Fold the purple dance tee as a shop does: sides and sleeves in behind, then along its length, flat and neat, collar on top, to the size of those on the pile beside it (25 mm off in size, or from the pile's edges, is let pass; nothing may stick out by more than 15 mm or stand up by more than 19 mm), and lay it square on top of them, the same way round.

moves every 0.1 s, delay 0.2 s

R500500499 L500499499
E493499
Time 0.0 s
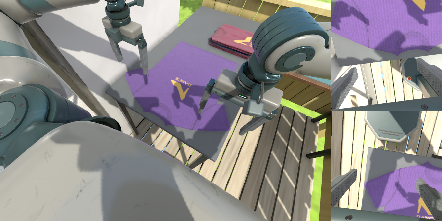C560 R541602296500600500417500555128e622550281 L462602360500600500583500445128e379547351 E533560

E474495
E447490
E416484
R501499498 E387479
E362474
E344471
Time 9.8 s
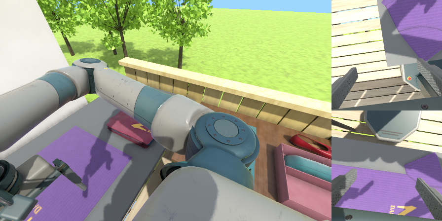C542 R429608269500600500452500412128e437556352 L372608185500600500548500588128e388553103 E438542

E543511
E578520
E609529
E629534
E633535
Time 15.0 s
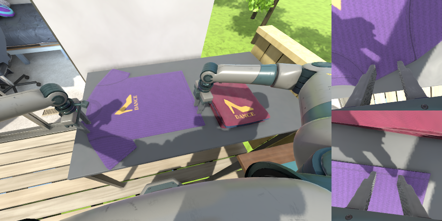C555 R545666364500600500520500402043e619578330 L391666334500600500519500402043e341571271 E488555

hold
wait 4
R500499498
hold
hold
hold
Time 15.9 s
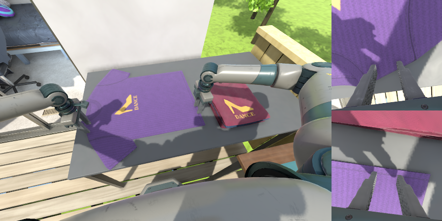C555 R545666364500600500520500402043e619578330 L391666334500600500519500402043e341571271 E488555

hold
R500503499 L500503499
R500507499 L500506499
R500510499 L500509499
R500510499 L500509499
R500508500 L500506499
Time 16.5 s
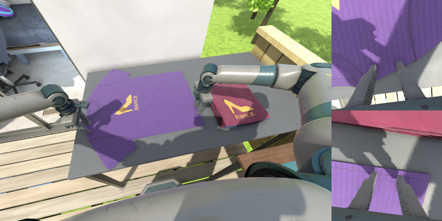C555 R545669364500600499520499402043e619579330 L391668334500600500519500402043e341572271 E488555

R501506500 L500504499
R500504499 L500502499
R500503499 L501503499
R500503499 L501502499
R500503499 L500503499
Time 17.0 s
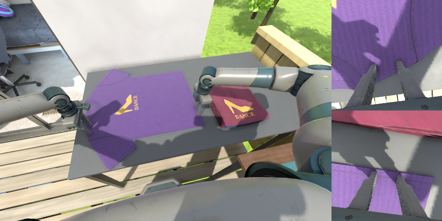C555 R545671364500600499520499402043e618580330 L391670334500600500519500402043e342573271 E488555

R500503499 L500503499
R500503499 L500503499
L501503499
R500502499 L501503499
L501503499
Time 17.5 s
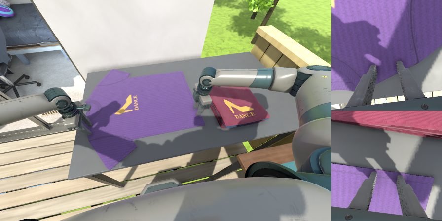C555 R545672364500600500520500402043e618580330 L391671334500600500519500402043e342574271 E488555

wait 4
L500502499
hold
hold
R500502499500500501496 L501502499500500500496
hold
hold
hold
R500502499500500500495 L500502499500500500495
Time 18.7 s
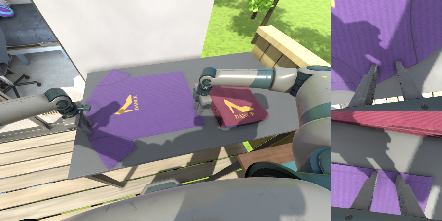C555 R545672365500600500520500402039e618581330 L391671334500600500519500402039e342574272 E488555

hold
hold
L500503499
R501503499500500500495 L500503499500500500495
hold
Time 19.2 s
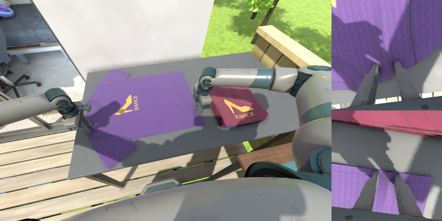C555 R545672365500600500520500402034e618581330 L391671334500600500519500402034e342574272 E488555

R501502499 L500502499
hold
hold
hold
R500503499
hold
hold
R501502499
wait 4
R500503499
hold
hold
R501502499 L500503499
hold
hold
L500502498
R500503499
hold
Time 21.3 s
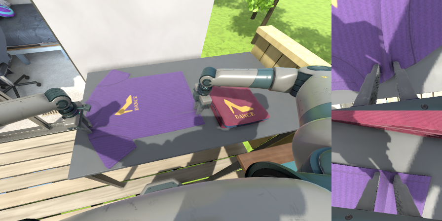C555 R545672365500600500520500402029e618581330 L391671334500600501519501402030e342574271 E488555

hold
R501502499
L500503499
hold
hold
L500502499
R500503499
hold
hold
L500503499
R501502499
hold
L500502499
hold
hold
R500503499
hold
L500503499
R501502499
hold
L500502499
hold
R500503499
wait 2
R501502499
L500503499
R501502499500500500494 L500503499499500500495
hold
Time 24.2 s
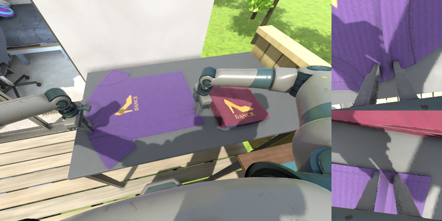C555 R545672365500600500520500402027e618581330 L391671334500600501519500402030e342574271 E488555

R500503499 L500502498
L500502498500500500497
hold
hold
R501502499500500500495 L500503499500500500497
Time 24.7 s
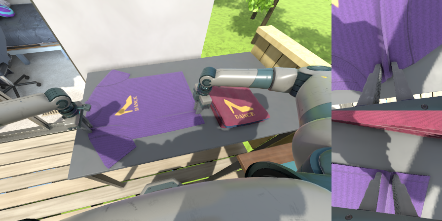C555 R545672365500600500520500402024e618581330 L391671334500600500519500402022e342574271 E488555

hold
L500502499
hold
R500503499500500500495 L500502498500500501495
hold
hold
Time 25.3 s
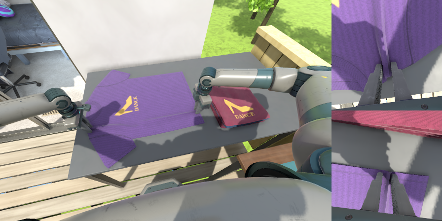C555 R545672365500600500520500402014e618581330 L391671334500600501519500402015e342574271 E488555

R501502498 L500503499499500500500
hold
L500502499
R500502499500501500495 L500502498500500500495
R500503499
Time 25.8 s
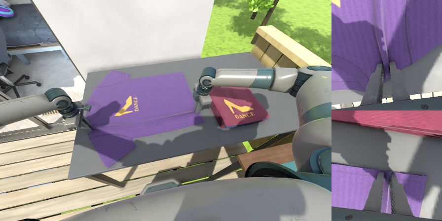C555 R545672365500600500520500402014e618581330 L391671334500600500519500402014e342574272 E488555

hold
hold
R501502499499500500497 L500503499499500500497
hold
L500502499
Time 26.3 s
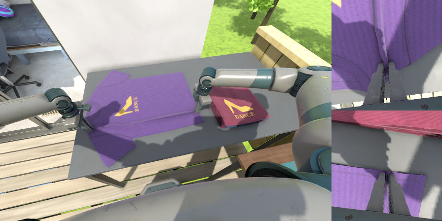C555 R545672365500600500519500402005e618581330 L391671334500600500519500402005e342574272 E488555

hold
hold
hold
L500503499
hold
hold
L500502499
R501503499
hold
hold
R501502499 L500503499
hold
hold
L500502499
hold
R501503499
hold
R501502499
L500503499
hold
hold
R501503499 L500502499
hold
hold
R501502499
hold
L500503499
hold
L500502499
hold
R501503499
hold
L500503499
R501502499
L500502499
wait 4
L500503499
hold
R501503499 L500502499
hold
hold
R501502499
L500503499
hold
L500502499
hold
hold
R501503499
hold
R501502499 L500503499
hold
hold
R500500499 L500500499
R500497500 L500498500
R500494502 L499494502
R500490503 L499491503
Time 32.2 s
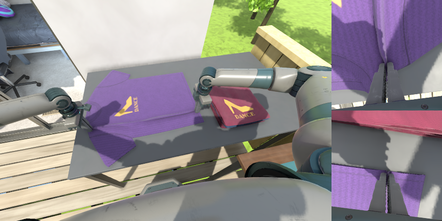C555 R545671364500600500519500402004e618581330 L391671334500600500519500402005e342574272 E488555

R500487503 L499487504
R499486504 L499486504
R499484505 L499484505
R499483507 L499482506
R499480508 L499480507
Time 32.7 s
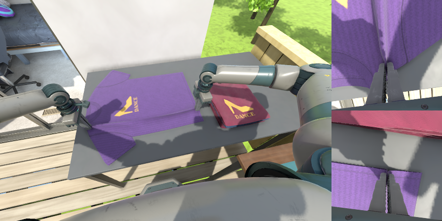C555 R544666366500600499519500402004e618578330 L391666336500600500519500402005e342572272 E488555

R499479508 L498479508
R498478508 L498478509
R498476510501499500500 L498476510
R498475511 L498475511
R498474512 L497474512
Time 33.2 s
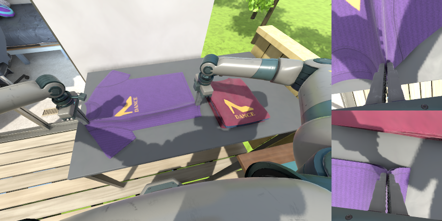C555 R543656371500600500520500402004e618575332 L390656340500600500519500402005e342568273 E488555

R497473513 L497473513
R497472513 L497472514
R497471515 L497471515
R498471515 L497470515e504485510
R498470516 L497470515e503484508
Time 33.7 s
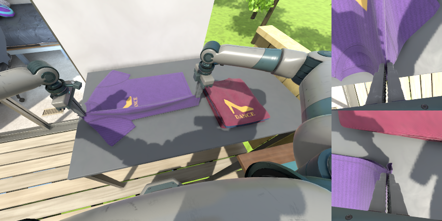C555 R542645377500600500520500402004e616570334 L389645346500600499519499402005e343564276 E488555

R497469516e489483510 L496470516
R496469517 L496470517
R496470517500500499500 L496469518
R497471517 L496470517
R497471517 L496471517
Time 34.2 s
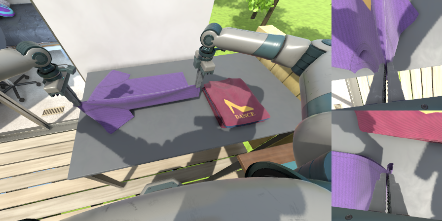C555 R541633384500600500520500402004e612563337 L387633353500600499519499402005e345557280 E488555

R497472517 L497472516
R498473516 L497473516501500501500
R498475515 L496475515
R497476514 L497477514
R498479513 L497479512
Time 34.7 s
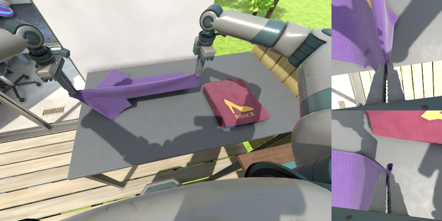C555 R540621391500600500520500402004e608558341 L386621361500600500519500402005e348552284 E488555

R498481511 L497480511
R498484509 L498484509
R498486508 L498486507e505491506
L499491504
hold
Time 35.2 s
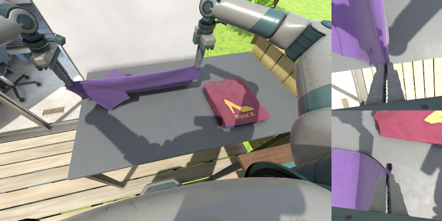C555 R538613396500600500520500402004e604554343 L385613366499600500519500402005e350549288 E488555

R501498499
hold
hold
hold
hold
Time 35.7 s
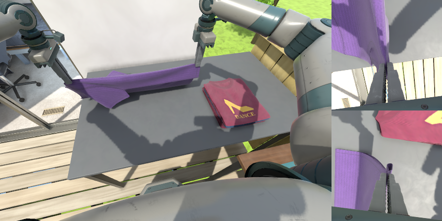C555 R538612397500600500520500402004e603554343 L384612366499600500519500402005e351548288 E488555

hold
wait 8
R500500499 L500500499
Re500496501 Le501499502
Re500494500 Le501496502
Re500491500 Le501492502
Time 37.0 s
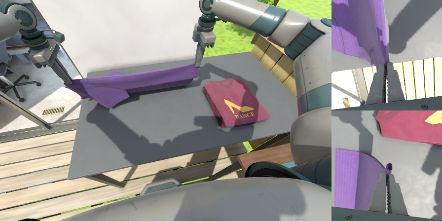C555 R538613397500600500520500402004e603554343 L384613366499600500519500402005e351548288 E488555

R501500499e500491500 L500500499e500491501
Re500490500 Le500490501
Re500489500 Le500488502
Re499489500 Le501489501
Re499488500 Le501488501
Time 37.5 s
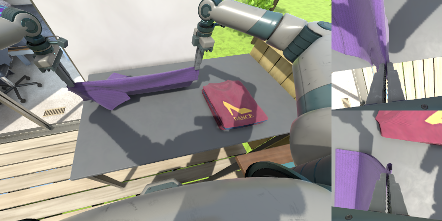C555 R539620397500600500520500402004e604557343 L384620367499600500519500402005e351551288 E488555

Re498488499 Le501489501
Re498487499 Le502488501
Re498487500 Le502486502
Re498488500 Le502487502
R500499499e498490500 Le501489501
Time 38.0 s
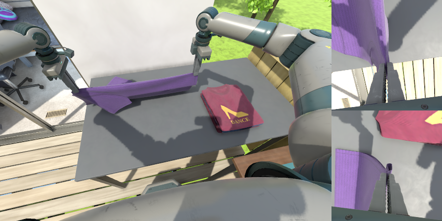C555 R539630397500600500520500402004e604561342 L384630366499600500519500402005e351555288 E488555

Re498492500 L500498499e501492501
R500498499 Le501493501
Re499497500 Le501497501
hold
hold
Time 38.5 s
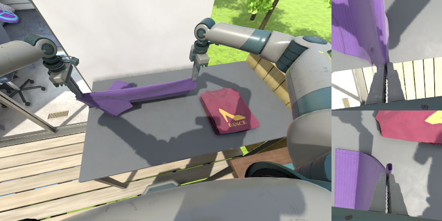C555 R538637397500600500520500402004e603565342 L384637366499600500519500402005e351559289 E488555

hold
hold
R501501496 L501501496
R502503494 L502503494
R502505491 L502505491
R502505490 L502505490
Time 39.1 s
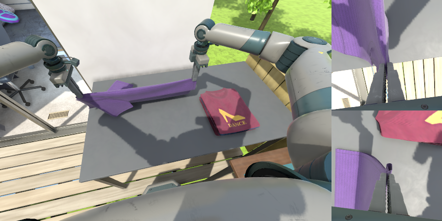C555 R539638396500600500520500402004e604565342 L385638365499600500519500402005e351559288 E488555

R503506488 L502506488
R503507488 L502506487
R503507486 L503507486
R503507486 L503507485
R503507484 L503507484
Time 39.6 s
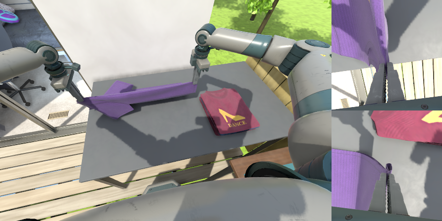C555 R540641392500600500520500402004e607567340 L385641361499600500519501402005e349561285 E488555

R504507483501500500500 L503506483501500500500
R504507482502500501500 L504506482502500500500
R505507481503500501500 L504506481503500500500
R505506480504500501500 L504506480504500500500
R504506479505500501500 L504507479505500501500
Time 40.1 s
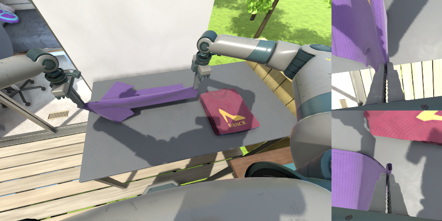C555 R541644385500600502520502402004e612569337 L387644354499600502519502402005e345562280 E488555

R504507478506500501500 L504508479506500501500
R505509478507500502500 L505508478507500502500
R505510479509500502500e520503484 L504509479509500502500e489502477
R505511479510500502500 L504510479510500502500
R505512480511500502500 L504512479511500502500
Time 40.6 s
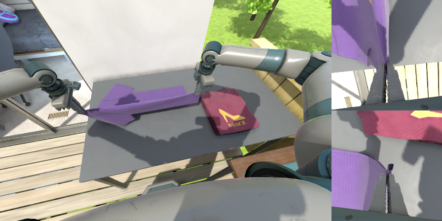C555 R543648376498599512520512403004e620571331 L388648346497599512519512403005e340564271 E488555

R504513480512500503500 L504513479512500502500
R505514480513500503500 L504514479513500503500
R505515479514500503500 L505515479513500503500
R504516479514500503500 L505516479514500503500
R504516479514500503500 L504516480514500503500
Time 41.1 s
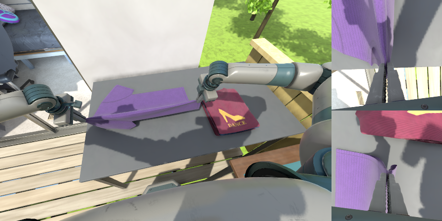C555 R545655367494594532519533407004e628575323 L390655337493595532518532407005e336568259 E488555

R504517480514500503500 L504517480515500502500
R504516481513500503500 L504516481514500502500
R503511486510500502500 L504511486
L502505492505501501500
hold
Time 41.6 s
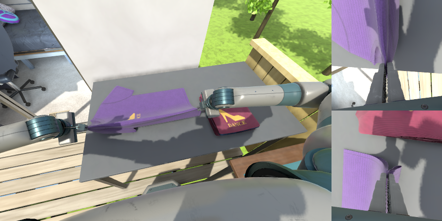C555 R546661360491587548517549415004e633582315 L392661330491587548518549415005e334575249 E488555

hold
hold
hold
hold
hold
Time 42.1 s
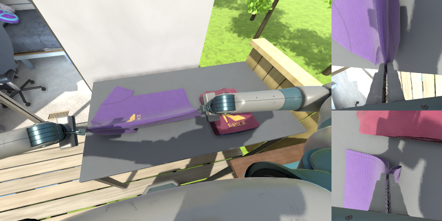C555 R546662360491586550517550415004e634582314 L392662329491586549517550415005e334575248 E488555

hold
hold
hold
hold
hold
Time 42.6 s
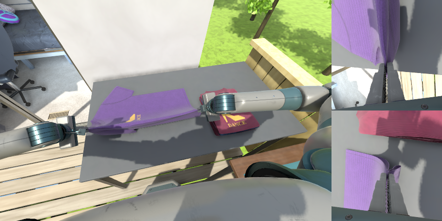C555 R546662360491586550517550415004e634582314 L392662329491586549517550415005e334575248 E488555

hold
hold
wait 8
R501506493504500501500 L501506493504499502500
R503512487508500502500 L502512487509499503500
R504517481511500503500 L503517482512500503500
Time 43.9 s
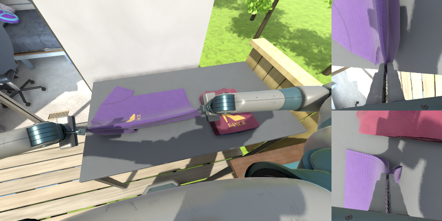C555 R546662360490586550517551415004e634583314 L392662329491586550517550415005e334575248 E488555

R504517480512500503500 L503517481512500503500
R503517480511500503500 L504518481511500503500
R504518482510500502500 L504518482510500502500
R504518483509500502500 L504518482508500502500
R504518482507500501500 L503518482507500501500
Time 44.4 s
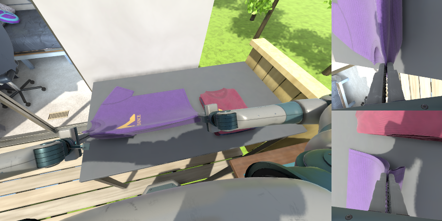C555 R547669353487577562515563424004e636591306 L393669322487577562515564424005e335584241 E488555

R504518482505500501500e500513491 L503518482505500501500
R503518483504500501500 L503518483504500501500e503511495
R503517484 L504517484
R503517484 L504517484
R504517485 L503517484
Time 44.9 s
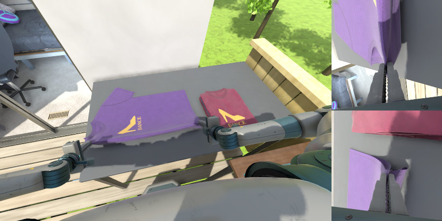C555 R549677346486571569514570430004e636597301 L394677315486571569514570430005e336589238 E488555

R504517485 L503517485
R503516485 L503516485
R503515485 L503516486
R503514486 L502514486
R503513486 L502513486
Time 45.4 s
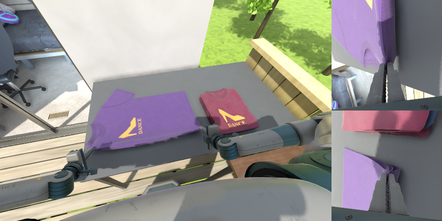C555 R550684340486571569514571431004e636601298 L396685309486571569514571431005e337594236 E488555

R503511486 L503511486
R503510486 L503509486
R503508487 L503508486
R503507487 L503506487
R503505488 L503506487
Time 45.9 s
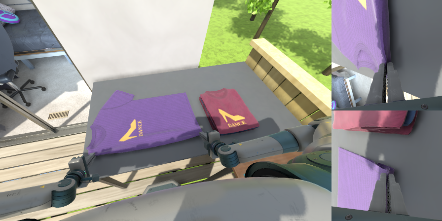C555 R551690334486571569514571431004e636604295 L397690304486571569514571431005e339597234 E488555

R503505488 L502504488
R502504489 L502504489
R502503490 L502503490
R501501493 L501502493
hold
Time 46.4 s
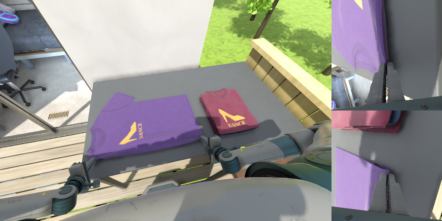C555 R552692329486571569514571431004e636606293 L398692298486571569514571431005e339599232 E488555

R501500498
hold
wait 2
R500499499500500500516 L501499499500500500515
R500499498 L501498498
R501497496 L501497496
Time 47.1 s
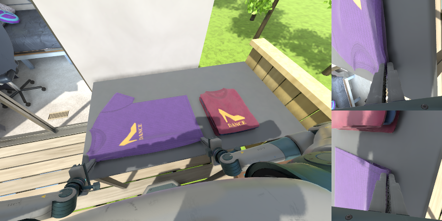C555 R552693328486571569514571431006e636606293 L398693297486571569514571430010e339599231 E488555

R502496494 L501496493e498497500
R502494490e502498500 L502494490
R502492488500500500504 L503492488500500500505
R503489486 L503490486
R504487485500500500506 L503488485500500500505
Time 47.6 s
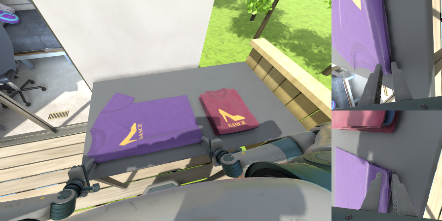C555 R553691325486571569514570430024e637605292 L399690295486571569514571430025e338597231 E488555

R504485485 L503485485
R503483487500500500506 L503482487500500500506
R501480491 L502479491
R501479495 L501479495
R501484498 L501484498
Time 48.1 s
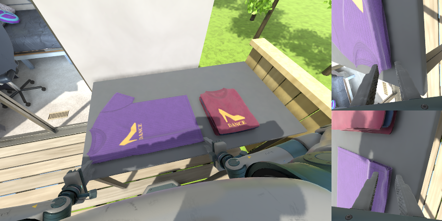C555 R554685320486571569514570430036e640603290 L399685289486571569514570430036e337594227 E488555

R500491499
hold
hold
R500500500
hold
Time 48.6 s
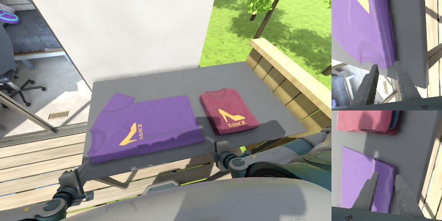C555 R554680319486571569514570430036e641601289 L400680289486571569514570430036e336592226 E488555

hold
hold
R500500500
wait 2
R500496502498500499500 L499495502499500500500
R499491504496500499500 L499491504497500499500
R499486507495500499500 L498485508494500499500
R499489507495500499500 L498484509493500498500
R499493505 L499487507494500498500
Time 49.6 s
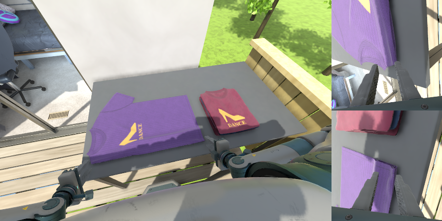C555 R554678320486573567514568428036e641599291 L399678290486573567514569429036e335590226 E488555

L500493503
hold
hold
hold
B504500500
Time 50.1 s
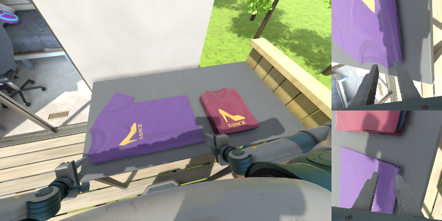C555 R553676322487576564515565426036e641598292 L399674292487577563515564425036e334587227 E488555

B516500500
B530500500
B539500501
B539500501
B529500500
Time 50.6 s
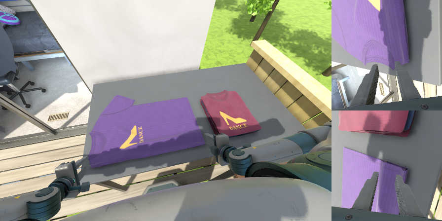C555 R553676322487575564515566426036e641598293 L399674292487577563515564425036e334587227 E488555

hold
hold
hold
hold
hold
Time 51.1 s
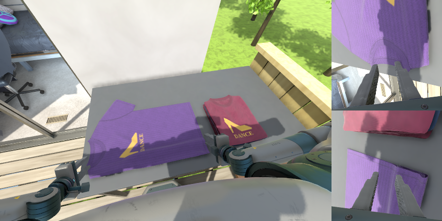C555 R553676322487575564515566426036e641598293 L399674292487577563515564425036e334587228 E488555

hold
hold
hold
hold
hold
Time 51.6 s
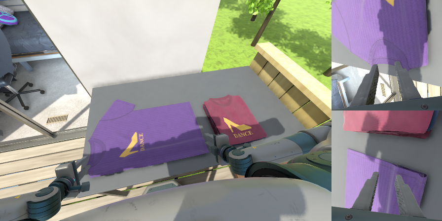C555 R553676322487576564515566426036e641598292 L399674292487577563515564425036e334587227 E488555

hold
R500501499 L500501499
R500506499e500506500 L500506499e500506500
R500513499e500513500 L500513499e500513500
R500520500e500520500 L501520500e500521500
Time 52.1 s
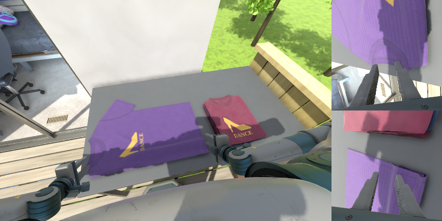C555 R553676322487576564515566426036e641598292 L399675292487577563515564425036e334587227 E488555

R500526500e500525500 L501526500e501525501
R500529499e499527500 L500529500e501527501
R500528499e500526500 L500528499e500526500
R501526499e500525500 L500525499e500525500
R501525499e500525500 L500524499e500525500
